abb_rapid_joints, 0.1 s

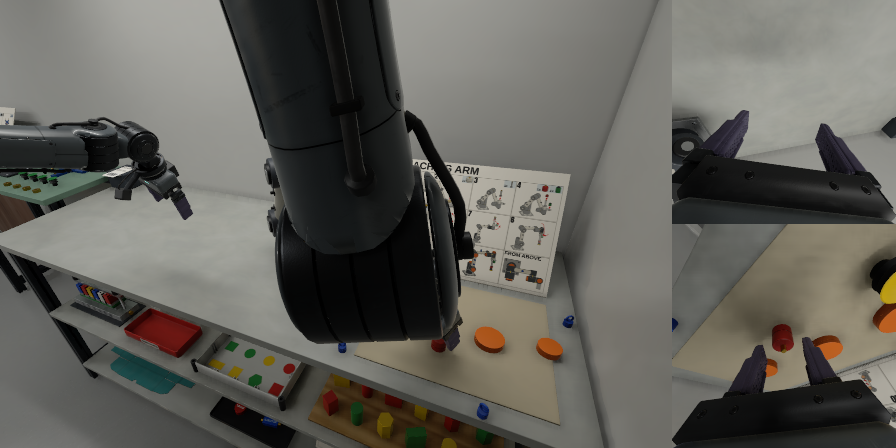R joints -5 14 -18 63 7 -35 42, 391 -320 42, 39 -17 -91, 42 91 1, 51. L joints -25 18 -2 106 6 -63 0, 347 379 209, 32 25 -91, 4 96 28, 94. Torso joints 760. Base. Camera -113 -387 585, 74 44 -51, 49 -87 -5
T_ROB_R: MoveAbsJ [-5.5,14.2,-18.1,62.8,7.3,-35.0,41.7], vmax, fine, tool0;
T_ROB_R: g_MoveTo 50.5;
T_ROB_L: MoveAbsJ [-25.3,17.9,-1.8,105.8,6.5,-62.6,0.3], vmax, fine, tool0;
T_ROB_L: g_MoveTo 94.0;
Set_torso [759.8];
Set_base [0.0,0.0,0.0];

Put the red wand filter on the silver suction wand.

T_ROB_R: MoveAbsJ [-2.7,13.1,-18.4,56.5,7.1,-31.6,41.7], vmax, fine, tool0;
Set_base [0.1,0.1,0.0];
